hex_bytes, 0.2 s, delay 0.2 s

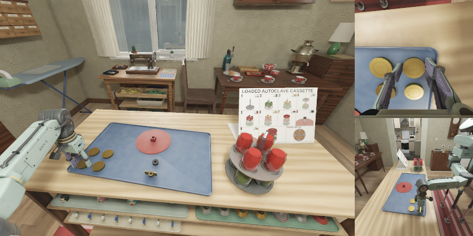R -437 535 415, 0 100 0, -99 0 17, 52. Base. Camera 558, 0 57 82, 100 0 0

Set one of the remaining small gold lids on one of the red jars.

7FE7E76D7800800800A5C800800800
